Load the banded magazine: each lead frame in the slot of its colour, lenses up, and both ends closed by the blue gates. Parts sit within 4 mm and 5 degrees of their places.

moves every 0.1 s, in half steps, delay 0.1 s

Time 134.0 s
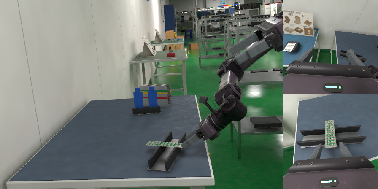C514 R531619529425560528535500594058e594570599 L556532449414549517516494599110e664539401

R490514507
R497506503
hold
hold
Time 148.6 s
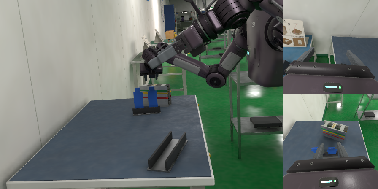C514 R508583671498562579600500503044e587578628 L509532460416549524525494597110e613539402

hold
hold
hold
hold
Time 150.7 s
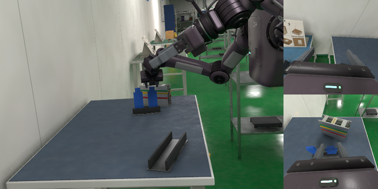C514 R508595675497563577600500504044e591575635 L509532460416549524525494597110e613539402

R503508501
hold
hold
hold
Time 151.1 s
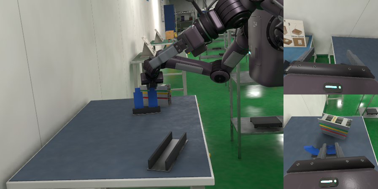C514 R508596675497563577600500504028e591575636 L509532460416549524525494597110e613539402

hold
R502472499
R503448501500498500490
R503448507500492500500
R503456521500482500500
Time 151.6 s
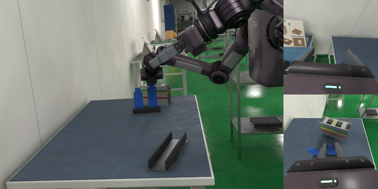C514 R508588675495564577600500506028e590576634 L509532460416549524525494597110e613539402

R494446540500468500500
R486430557500456500500
R486414561498450501500e520470539
R493406558498448501500e515476528
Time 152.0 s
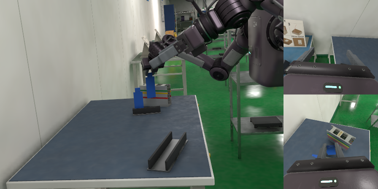C514 R506576685476564573595500532027e593572638 L509532460416549524525494597110e613539402

R515422552498446501500e524478529
R541446547500446500500e548478533
R566472544500448500500e580482536
R578490541498448501500e600484531
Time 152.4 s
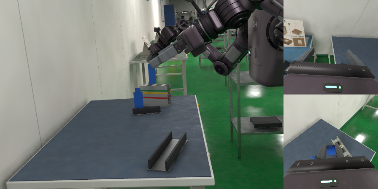C514 R513562698446564554571500571027e605567647 L509532460416549525525494597110e613539402

R582500535498450501500e599486519
R574508528500458500500e583488508
R550518517500472500500e561492503
R525522506500486500500e539496500
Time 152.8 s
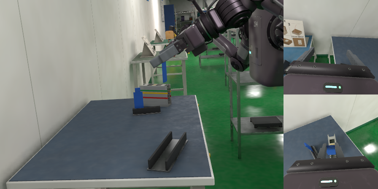C514 R528564704432565534545500589027e624565649 L509532460416549524525494597110e613538402

R510514502e519498498
Re506498499
hold
hold
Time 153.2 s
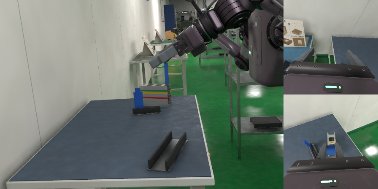C514 R529566704431565533544500590027e626564649 L509532460416549524525494597110e613538402

hold
hold
R502502499
R500504500e510494502
hold
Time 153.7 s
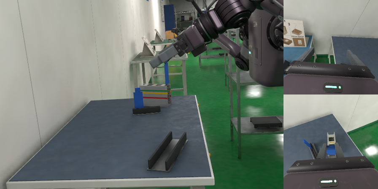C514 R529567705431565533544500590027e626565649 L509532460416549524525494597110e613538402

hold
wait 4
R503496497
hold
hold
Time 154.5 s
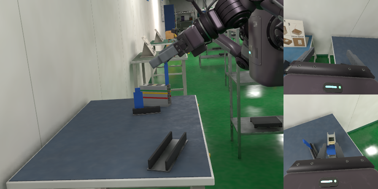C514 R529567704431565533544500590027e628564649 L509532460416549524525494597110e613538402

hold
R502500499
R502504499e509498500
R502508499e516494501
R502508499e514494502
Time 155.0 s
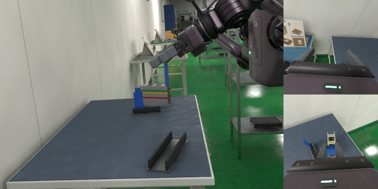C514 R529568705431565533544500590027e628564649 L509532460416549524525494597110e613538402

Re509496500
hold
R501498497
hold
hold
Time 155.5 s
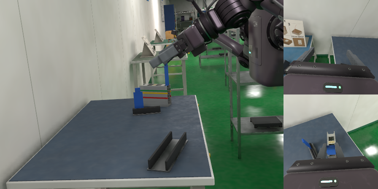C514 R529569705431565534544500590027e631563649 L509532460416549524525494597110e613538402

R504520498
R504544498
R502560499
R502568499
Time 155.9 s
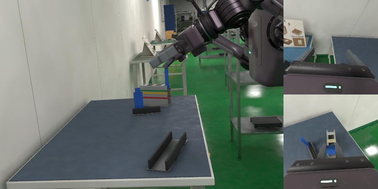C514 R529575705431565533544500590027e632565647 L509532460416549524525494597110e613538402

R502572499
R503570497
R503560497
R502546499501500502517
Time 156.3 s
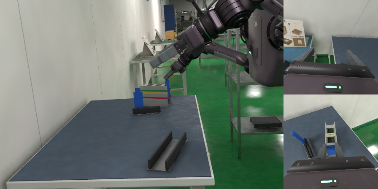C514 R529593705431565533544500590027e636572641 L509532460416549524525494597110e613538402

R502526499
R502510499
hold
hold
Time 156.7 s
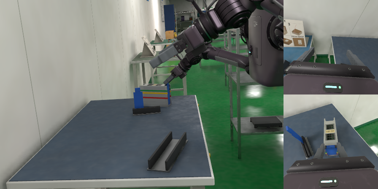C514 R529597705431564534544500590044e636573640 L509532460416549524525494597110e613538402

hold
hold
hold
R501478497
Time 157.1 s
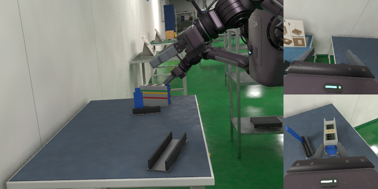C514 R529597705431564534544500590044e636573640 L509532460416549524525494597110e613538402

R497460497500504500500
R481466493502514499500e479500507
R459480488502526499500
R438486480500540500500
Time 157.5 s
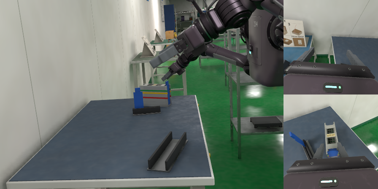C514 R524591703435564541553499585044e632572641 L509532460416549524525494597110e613538402

R426482472501548502500
R419482462501550502500
R419480451501550502500
R425482437501552502500
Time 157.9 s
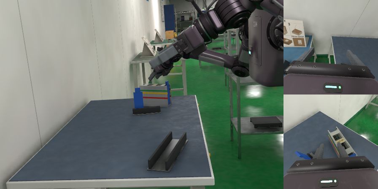C514 R506587696455564562581500559044e615571645 L509532460416549524525494597110e613538402

R434488427503550501500
R445492424502550499500
R457496430500550500500
R468498440500544500500
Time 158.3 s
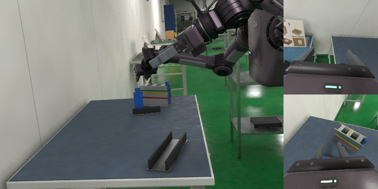C514 R493586680482563575597500523044e591567642 L509532460416549524525494597110e613539402

R476502452502536499500
R488512473503522501500
R496522491501510502500
R503516501
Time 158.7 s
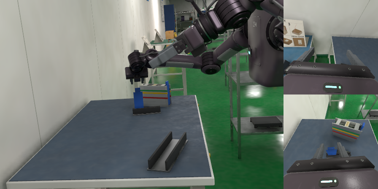C514 R489588673497562578600500504044e580564638 L509532459416549524525494597110e613539402

hold
R503500501500500500500
hold
hold
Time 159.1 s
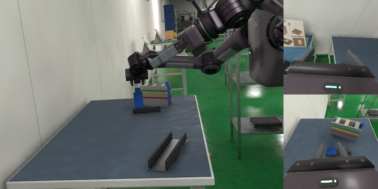C514 R489589674497562578600500503044e580564638 L509532460416549524525494597110e613539402

R499512503
R499526507497500499500
R501530508
R501526508500500500477
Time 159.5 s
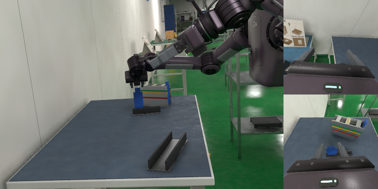C514 R489593675498563577600500503044e580564638 L509532460416549524525494597110e613539402

R502518505
R503508501
hold
R502500499
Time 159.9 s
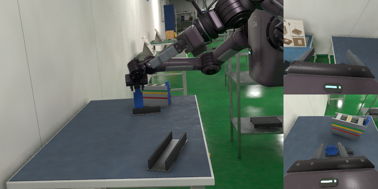C514 R489597675498563578600500503041e580564638 L509532460416549524525494597110e613539402

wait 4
R503500501500500500490
hold
R503502503
hold
hold
R503502503500500500500
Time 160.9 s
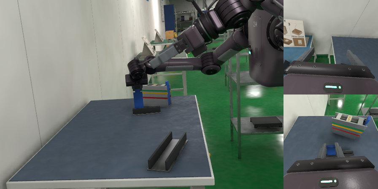C514 R489597675497563578600500503027e580564638 L509532459416549524525494597110e613539402

hold
hold
R502474504
R501448506
R497442517501492502500
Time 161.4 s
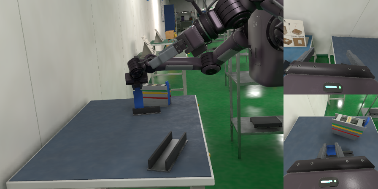C514 R488591676497564577600500504027e580564638 L509532460416549524525494597110e613539402

R492448530503482501500
R485440553502468499500
R479428574500454500500
R483422583501448502500
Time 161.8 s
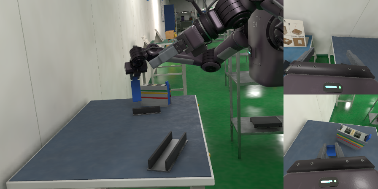C514 R485580685483563576598499522027e582562641 L509532460416549524525494597110e613539402

R489424582501448502500e525490521
R503436580501448502500e526492519
R515448577501446502500
R528466575501446502500
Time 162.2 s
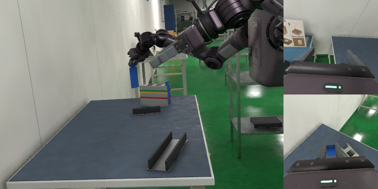C514 R484565703454562563581500559027e588559646 L509532460416549524525494597110e613539402

R538482573501448502500
R541498565500452500500
R540506554498458501500
R526516532499472503500
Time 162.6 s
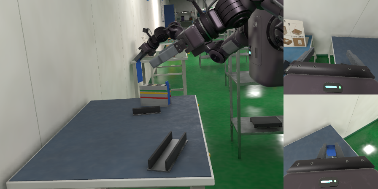C514 R492563719433562542553500585027e596553653 L509532460416549524525494597110e613539402

R513520514501488502500
R505514502
R504502498500500500500
hold
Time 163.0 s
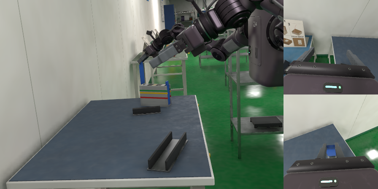C514 R494566722429561535545500589027e599551655 L509532460416549524525494597110e613539402

hold
hold
hold
R502496495
R502494495
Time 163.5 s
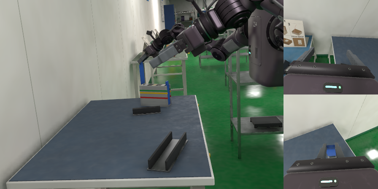C514 R494566722429561535545501589027e599551655 L509532460416549524525494597110e613539402

hold
hold
hold
R502500499503498501500
R500502500
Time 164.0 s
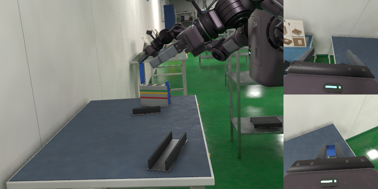C514 R494566722429561535544500590027e599551655 L509532460416549524525494597110e613539402

hold
R501498497
hold
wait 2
R502502499501500502500e496508495
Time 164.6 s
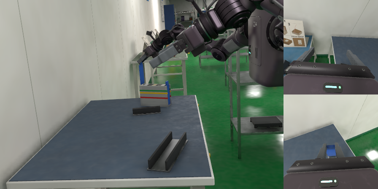C514 R494567722429561535544500590027e599551654 L509532460416549524525494597110e613539402

R502506499
R503508497
R503508497
hold
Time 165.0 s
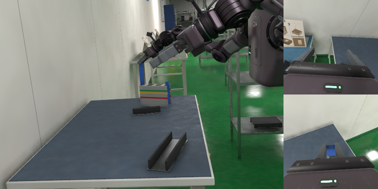C514 R494569722428560535544500590027e599553654 L509532460416549524525494597110e613539402

hold
hold
R503518497
R503542497
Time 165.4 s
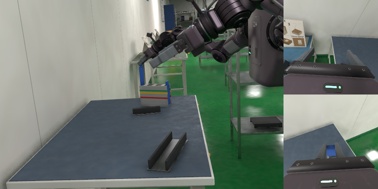C514 R494569722428560535544500590027e600553654 L509532460416549524525494597110e613539402

R502560499
R502568499498502501500
R501570497e502528486
R503570497e500528485
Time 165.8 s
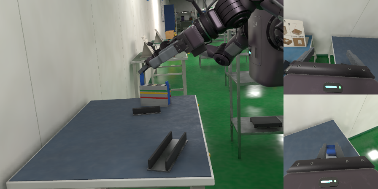C514 R494584722429561535545501589027e602557652 L509532460416549524525494597110e613539402

R503558497e499520487
R503544497501500502517
R503526497
hold
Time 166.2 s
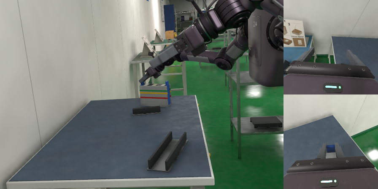C514 R494596722428560536545500590027e602562650 L509532460416549524525494597110e613539402

R502498499
hold
hold
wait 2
R503476497
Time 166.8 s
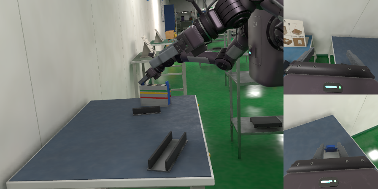C514 R494597722428560535545500590044e602562649 L509532460416549524525494597110e613539402

R505454496
R518440492
R534438482e527498507
R552444474e540508501
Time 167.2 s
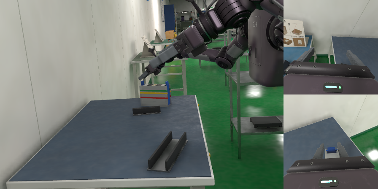C514 R495589721428560536545500589044e604561651 L509532460416549524525494597110e613539402

R563456469e549514497
R557470472e541516494
R543482478
R523492487
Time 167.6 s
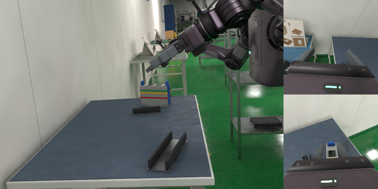C514 R507579716428560536545500589044e615564650 L509532460416549524525494597110e613539402

hold
hold
R502498499
hold
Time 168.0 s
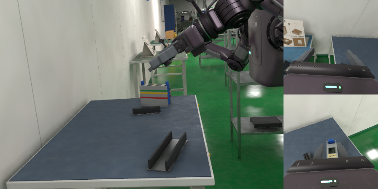C514 R510578714428560536545500590044e617565649 L509532460416549524525494597110e613538402

hold
hold
hold
hold
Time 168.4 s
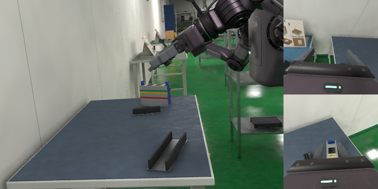C514 R510578714428560536545500590044e617565650 L509532460416549524525494597110e613539402

hold
hold
hold
hold
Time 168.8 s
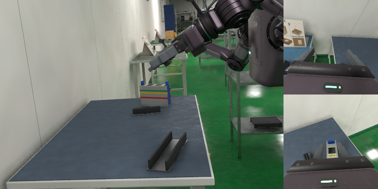C514 R510578714428560535545500590044e617565650 L509532460416549524525494597110e613539402

done
